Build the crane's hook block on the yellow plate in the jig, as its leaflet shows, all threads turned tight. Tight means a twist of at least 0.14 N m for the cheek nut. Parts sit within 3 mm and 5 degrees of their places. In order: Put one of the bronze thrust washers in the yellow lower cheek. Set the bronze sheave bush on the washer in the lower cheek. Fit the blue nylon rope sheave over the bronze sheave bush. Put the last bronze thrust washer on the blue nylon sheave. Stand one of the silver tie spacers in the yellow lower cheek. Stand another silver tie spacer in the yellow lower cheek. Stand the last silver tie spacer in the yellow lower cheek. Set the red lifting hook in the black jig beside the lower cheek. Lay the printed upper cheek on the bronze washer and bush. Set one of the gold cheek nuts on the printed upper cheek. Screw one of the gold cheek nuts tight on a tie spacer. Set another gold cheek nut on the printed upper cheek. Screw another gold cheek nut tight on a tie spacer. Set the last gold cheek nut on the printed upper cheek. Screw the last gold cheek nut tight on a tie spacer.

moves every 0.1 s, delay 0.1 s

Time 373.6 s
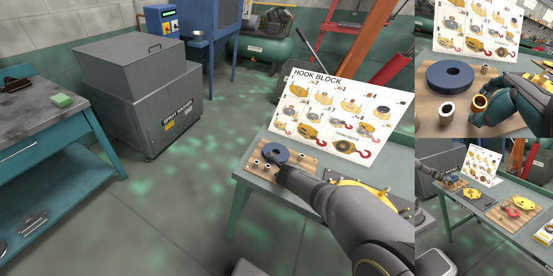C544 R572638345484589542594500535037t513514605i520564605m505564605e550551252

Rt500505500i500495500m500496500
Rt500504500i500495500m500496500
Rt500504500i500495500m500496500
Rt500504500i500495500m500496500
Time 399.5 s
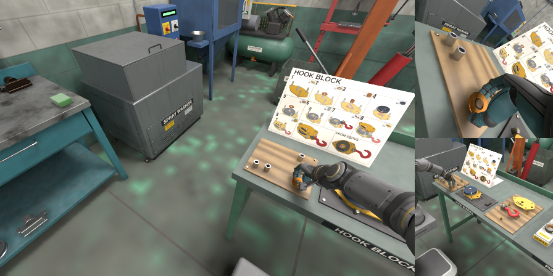C544 R584638336500600500508500600039t513512604i520564606m505564606e566551245

R505469499500505500500
R513455496500508500500
R526454493500512500500
R542462488500516500500
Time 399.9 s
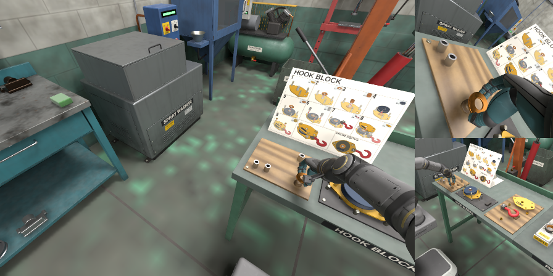C544 R588626335500600500516500599039t513512604i520564606m505564606e559549242

R555476485500519500500
R563488483500520500500
R566495482500520500500
R567498482500520500500
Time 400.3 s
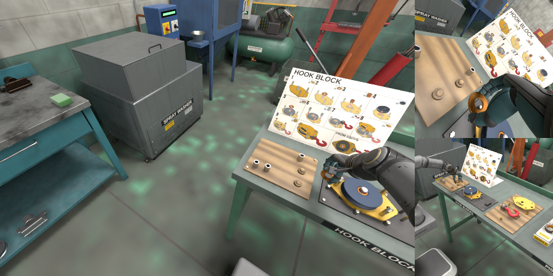C544 R606620330500600500536500593039t513512604i520564606m505564606e560549241

R565501482500520500500
R562505483500520500500
R550511486500519500500
R533517491500516500500
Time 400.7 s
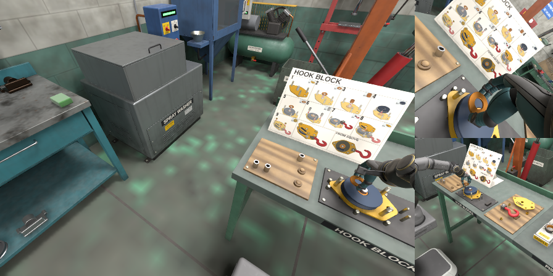C544 R626622325499600500556500583039t513512604i520564606m505564606e568551242

R517517495500511499500
R506512498
R502505500
hold
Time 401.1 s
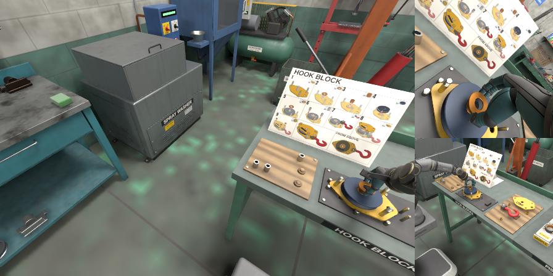C544 R630626323500600500564500577039t513512604i520564606m505564606e570552244

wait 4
R500500500
hold
hold
R500501500
R500503500
R500505500
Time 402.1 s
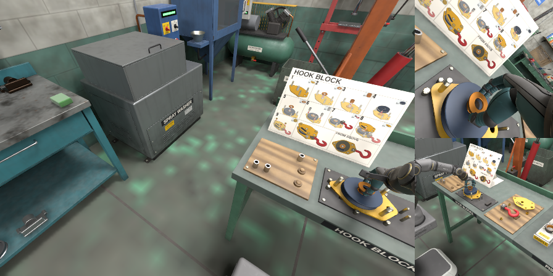C544 R630626323500600500564500577039t513512604i520564606m505564606e570552244

R500506500
R501507500
R501507500
R501505500
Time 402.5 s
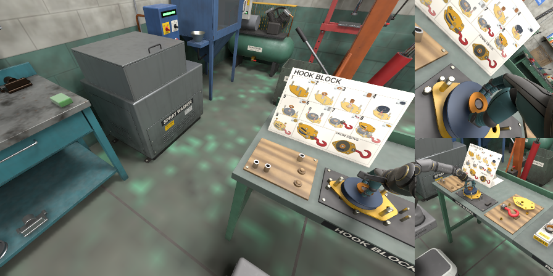C544 R630628324500600500564500577039t513512604i520564606m505564606e571552244

hold
R500501500
hold
hold
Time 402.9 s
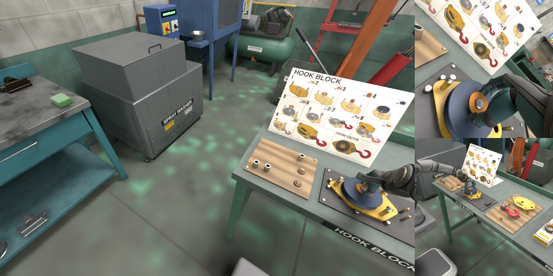C544 R630630324500600500564500577039t513512604i520564606m505564606e571552245

Rt500509499i500495499m500495499
Rt501500500i500499500m500499500
Rt500499500i500501500m500501500
Rt500499500i500502500m500502500
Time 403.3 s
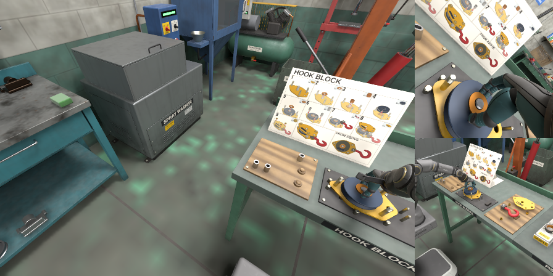C544 R630630324500600500564500577042t513511605i520565606m505565606e571552245

Rt500498500i500502500m500502500
Rt500497500i500503500m500503500
Rt500494500i500507500m500508500
Rt500496500m500506499
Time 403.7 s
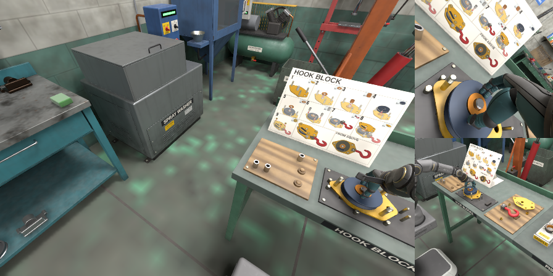C544 R630630324500600500564500577049t513508605i521570606m505570606e571552245

hold
hold
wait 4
R500494500500500501500
R500483501502499503500e500499493
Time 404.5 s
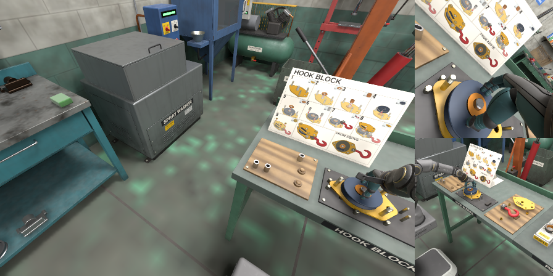C544 R630629324500600500564500577055t513506605i521574606m505573605e571552245

R494475509504499506500
R483475522507498509500
R472481535508498511500
R464490545509497512500
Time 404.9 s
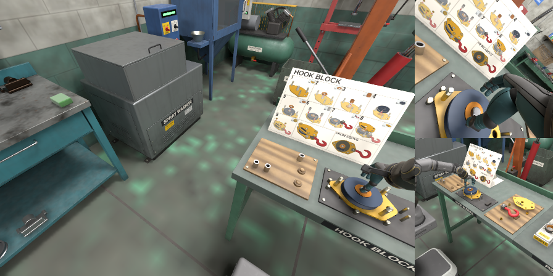C544 R625622329492599506563500578055t513506605i521574606m505573605e571552244

R460495550510497513500
R458499552510497513500
R458500552510498513500
R457501552510498513500
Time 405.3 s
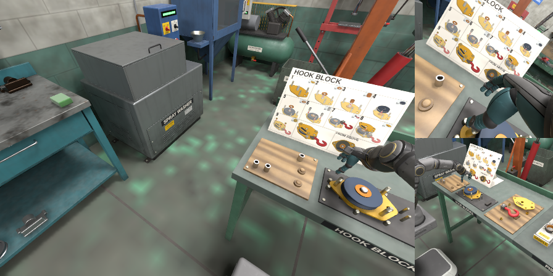C544 R612621346477596516560501580055t513506605i521574606m505573605e575554248

R460506549510498513500
R465513543510497513500
R474521533509498512500
R484524520508498509500
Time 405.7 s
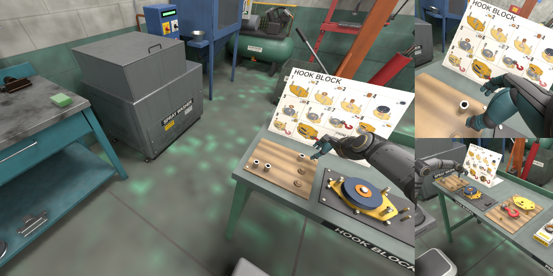C544 R599624361463590525558501582055t513506605i521574606m505573605e580559255

R493521510506499506500
R498513503
hold
hold
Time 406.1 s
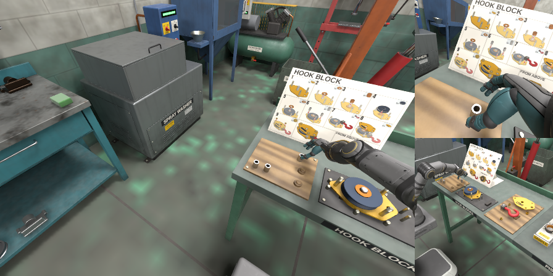C544 R597629363459586529557500582055t513506605i521574606m505573605e584562256

hold
R500505500t500503500i499498500m500497500
R500510500t500506500i499493500m500492500
R500513500i500490500m500495500
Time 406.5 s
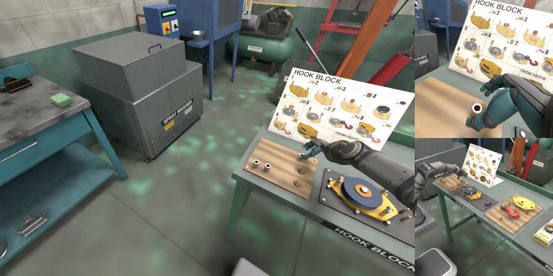C544 R597631363459586529557499582050t513508605i520571606m505570605e585562256

R500514500t500505500i500496500m500495500
R500513499t500504500i500496500m500496500
R500511499t500504500m500496500
R500507499i500497500m500499500
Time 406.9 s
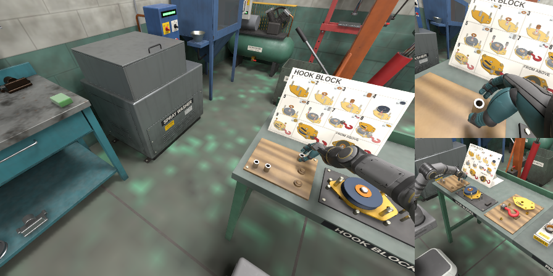C544 R597635363459586529557500582039t513513605i520565606m505564605e586564257

R501504500t500513498i499492499m500494499
Rt500502500i500498500m500499500
Rt500499500i500501500
hold
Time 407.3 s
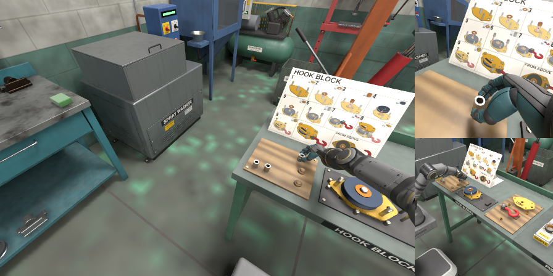C544 R597636363459586529557500582031t513518604i520561606m505562605e586564257

hold
R500499500t500504500i500494500m500495500
Ri500494500
Ri500494500
Rt500504500i500494500m500495500
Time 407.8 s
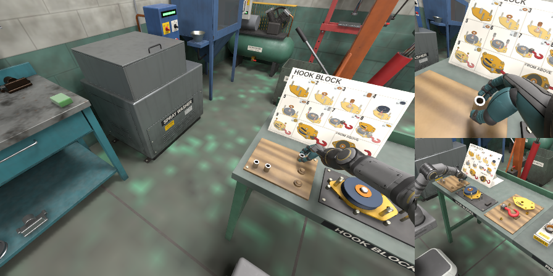C544 R597636363459586529557500582026t513520604i520557606m505558605e586564258

Rt500504500i500494500
Ri500494500m500495500
Rt500504500i500493499m500495500
Rt500499500i500499499m500495500
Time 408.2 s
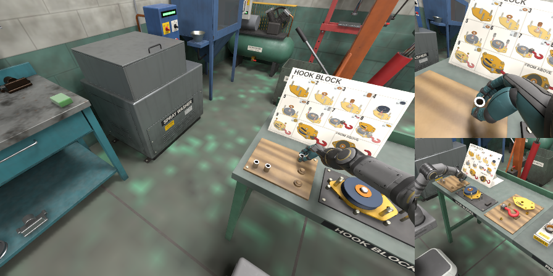C544 R597636363459586529557500582017t513523605i520552606m505553605e586564258

Rm500495500
Rt500505499i499497499m500500499
Rt500511498i499494499m500499499
hold
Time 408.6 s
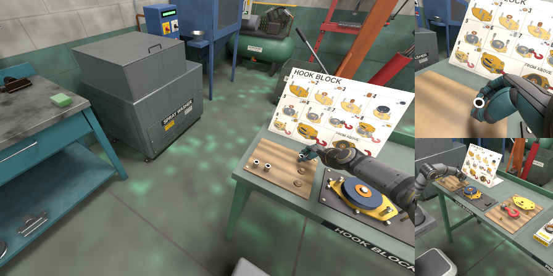C544 R597636363459586529557500582017t513522605i520551605m505551605e586564258

Rm500497499
hold
Ri499494498
Rt501509498
Ri499493498
hold
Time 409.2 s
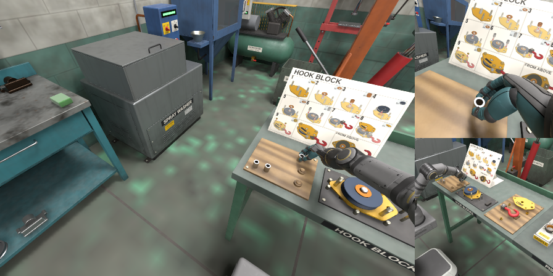C544 R597636363459586529557500582015t513523605i520551606m506552605e586564258

hold
Rt502510497m499496498
hold
hold
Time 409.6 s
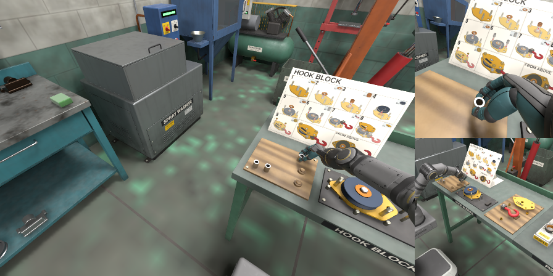C544 R597636363459586529557500582015t513523604i520550606m505551605e586564258

R500493500
R500482500500501500500
R503467496500503500500t501511497i498492497
R507454490500506500500
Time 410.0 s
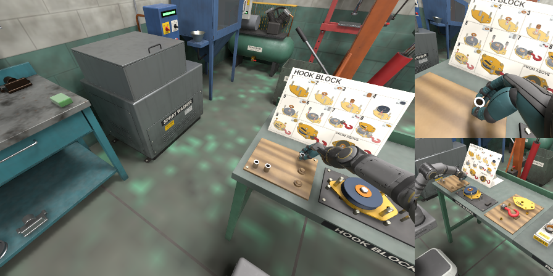C544 R597631363459586530558500582015t513524604i520550606m505551605e584562256

R515451478500508500500
R524458465500510501500
R532470454500512501500
R537483447500512501500e483485465
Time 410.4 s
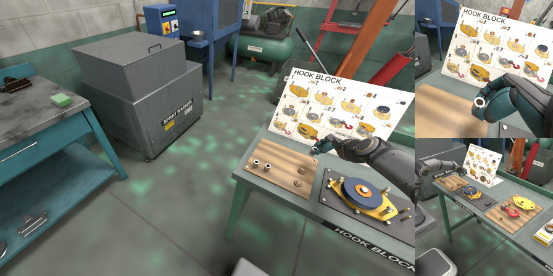C544 R603617354462586534566500575014t513524604i520550606m505551605e577555248

R539490445499512500500e483487468
R540495443499512500500
R541495443499512500500
R541496443500512500500
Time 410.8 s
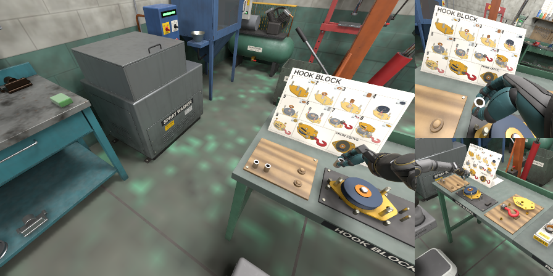C544 R616615336467586539576500565014t513524604i520550606m505551605e571551238

R541495443500512500500
R541496443500512500500
R540498444500513500500
R537502447500513500500
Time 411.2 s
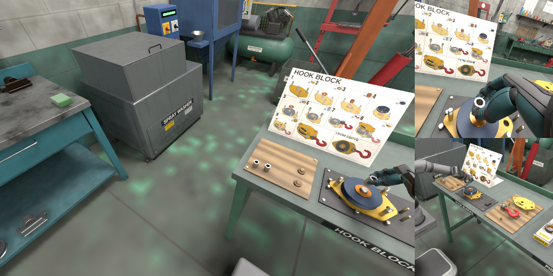C544 R630614318473586543584500554014t513524604i520550606m505551605e565549235

R530508457500512500500
R520515471499509500500
R511517485499506500500
R504512494
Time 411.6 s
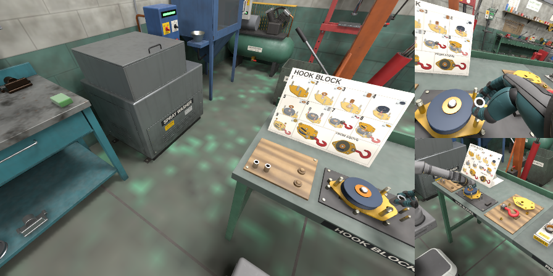C544 R638617307477586546590500544014t513524604i520550606m505551605e564549234

hold
R500501500500501500500t502511497i499491497m501498499
R501500500
hold
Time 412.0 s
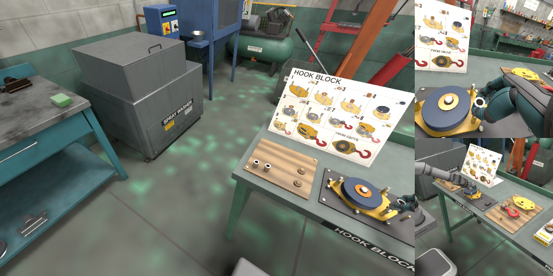C544 R638619306478586546590500543014t513524604i521550606m506551605e564549234

hold
R501502501498500499500
R501503501497500498500
R501505502496500498500
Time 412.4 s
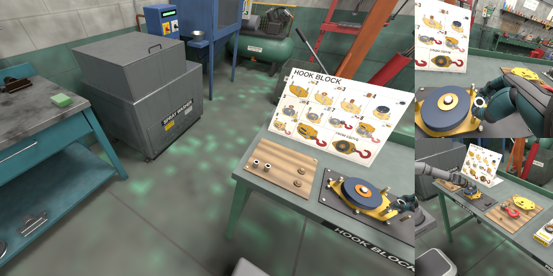C544 R638619306479587545590500543014t513524604i521550606m506551605e564549234

R501506501497500498500
R501508501
R501510500
R500514500
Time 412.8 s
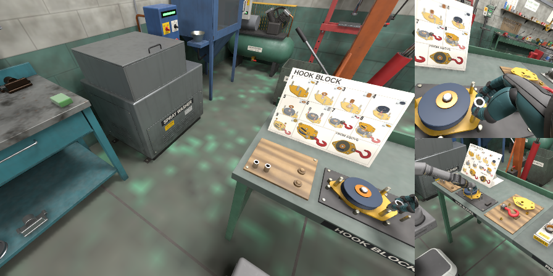C544 R639622306481588542590499543014t513524604i521550606m506551605e566550233

R500517500t503511497i497491497m499497500
R500520501
R501521501
R500521500
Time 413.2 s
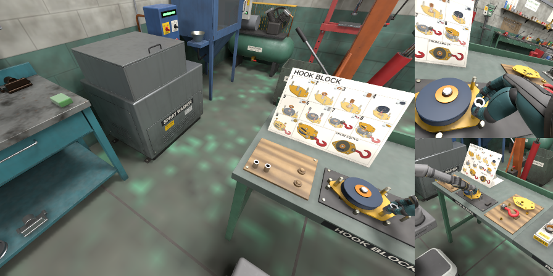C544 R639628306481588542590499543015t513523604i520550606m505551605e570551232

R500519500
R500513500
hold
hold
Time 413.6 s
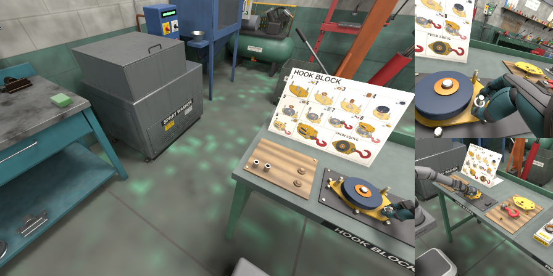C544 R638633306481588542590499543015t514523604i520550606m505551605e574552230

hold
Rt501509498i499493497m500499499
Rt500503500i500498500m500499500
Rt500499500i500501500m500501500
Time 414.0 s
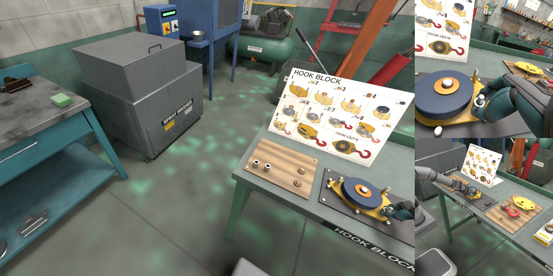C544 R638633306481588542590499543015t514523605i520551606m505551605e574552230

Rt500499500i500501500
Rt500498500i499502500m500502500
Rt500498500i499502500m500503500
Rt500495500i500507500m500508500
Rt500493500i500511500m500511500
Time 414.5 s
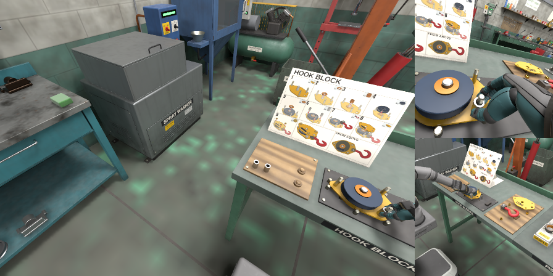C544 R638633306481588542590499543023t513520605i519555606m505555605e574552230

Rt500495500
Rt499498500
Ri500501499
hold
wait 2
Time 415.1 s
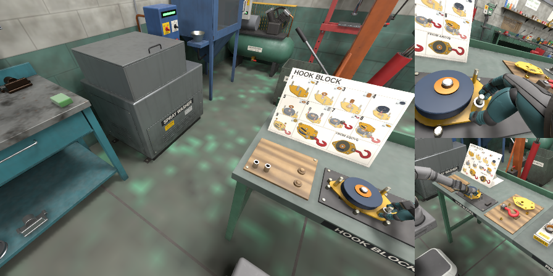C544 R638633306481588542590499543036t513515605i520563605m505564605e574552230

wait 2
R500498500
R500489500499498500500
R499478502499495500500
R491469510500490500500e485495504
R479467520500487500500e484495505
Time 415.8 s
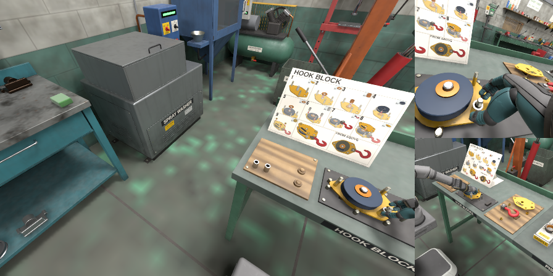C544 R638627307479589541588499547036t513515605i520563605m505564605e571551231

R467475531500485501500e485496507
R457486539500485501500e489498509
R453495544500486501500
R451499546501487500500
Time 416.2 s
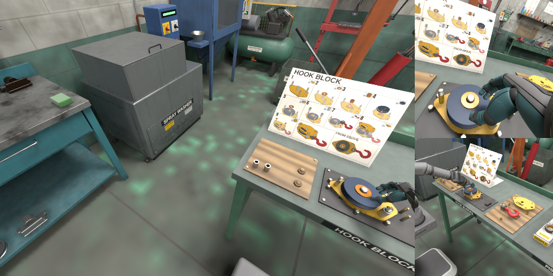C544 R625621318472589537579500561036t513515605i520563605m505564605e567550234

R449500545501487500500
R448500543500486500500
R447500541500486501500
R445500539500486501500
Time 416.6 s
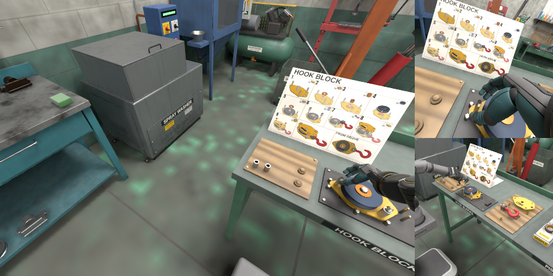C544 R608621332467589532569500572036t513515605i520563605m505564605e567550237

R444500536500486501500
R442500534500486500500
R441500531501486500500
R439499528501486500500
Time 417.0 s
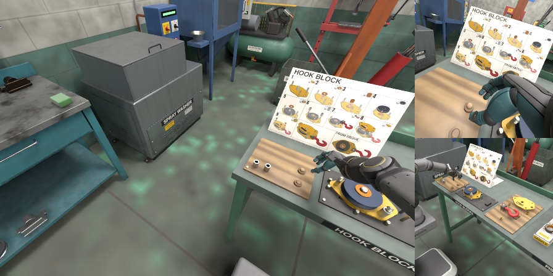C544 R589621343462589526557500582036t513515605i520563605m505564605e567550241

R438499525501486501500
R437499523500486501500
R436500522500486501500
R437502520500486500500
